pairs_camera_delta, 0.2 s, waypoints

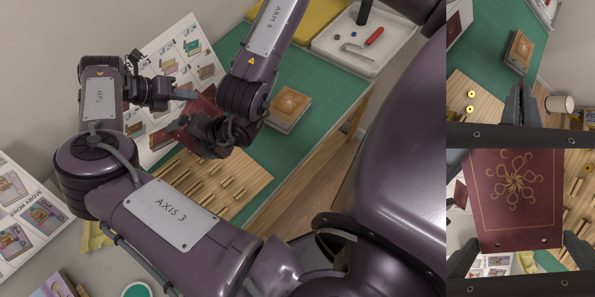R -84 -16 755, -59 13 80, 71 56 43, 110. L -81 -135 787, 80 0 60, 59 -14 -80, 3. Base. Camera 831, -13 -51 -85

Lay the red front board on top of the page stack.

R: position x=+1 y=+0 z=+0 rotation rx=+0.0 ry=-0.1 rz=+0.0 grip=-20 | L: position x=+0 y=+0 z=+0 rotation rx=-0.1 ry=+0.0 rz=+0.0 grip=-3 | base forward=+0 left=+0 turn_left=+0.0
